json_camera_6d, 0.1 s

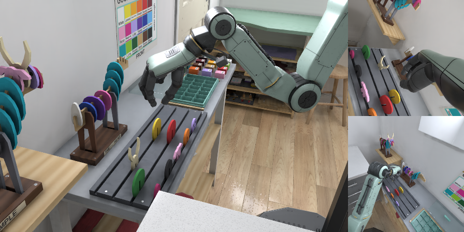R -42 -48 910, -20 77 61, -96 -1 -30, 15, tips 19 39 149, 31 73 150, 8 73 150, -13 48 79. Base. Camera 580, 3 -87 -50
{"arm": {"position": [-0.042, -0.048, 0.910], "rotation": [0.221, 0.636, -0.739, -0.955, -0.011, -0.295], "gripper": 0.015, "thumb": [0.019, 0.039, 0.149], "index": [0.031, 0.073, 0.150], "middle": [0.008, 0.073, 0.150], "ring": [-0.013, 0.048, 0.079]}, "base": [0.000, 0.000, 0.000]}

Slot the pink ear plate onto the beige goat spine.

{"arm": {"position": [-0.025, -0.019, 0.905], "rotation": [0.081, 0.627, -0.775, -0.985, -0.071, -0.160], "gripper": 0.016, "thumb": [0.019, 0.038, 0.149], "index": [0.031, 0.073, 0.150], "middle": [0.008, 0.073, 0.150], "ring": [-0.013, 0.048, 0.079]}, "base": [0.000, 0.000, 0.000]}
